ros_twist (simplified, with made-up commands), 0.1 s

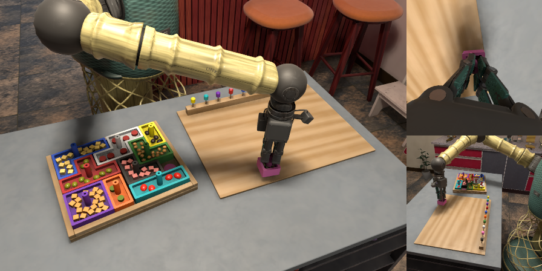R 837 -191 85, 0 0 -100, 57 -82 0, 9. Base. Camera 1127 -778 748, -49 53 -69, 73 69 2

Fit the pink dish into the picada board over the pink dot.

twist: {linear: {x: -0.082, y: -0.078, z: 0.080}, angular: {x: 0.00, y: -0.01, z: 0.09}}
gripper: {position: 0.006}
cmd_vel: {linear: {x: 0.000, y: 0.000}, angular: {z: 0.00}}
